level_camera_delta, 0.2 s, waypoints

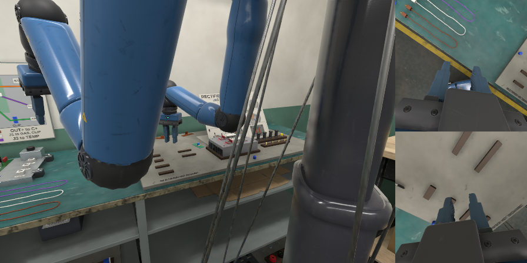R -121 280 822, 1 100 0, 95 0 -32, 28. L -366 97 476, -32 91 27, 65 0 76, 38. Base. Camera 386, 0 28 96, 100 1 0

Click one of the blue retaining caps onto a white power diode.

R443504476500481501500 L500500500 B500500500
